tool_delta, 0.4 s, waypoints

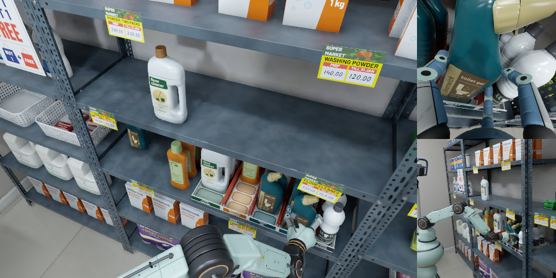R 362 956 589, 51 25 82, 85 1 -53, 77, tips 0 -78 146, 17 22 148, -27 21 147. Base. Camera 1071, 0 69 72, 100 0 0

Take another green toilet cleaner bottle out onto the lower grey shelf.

R503502500500499499484t500501500i490476493m499490499 B500500500
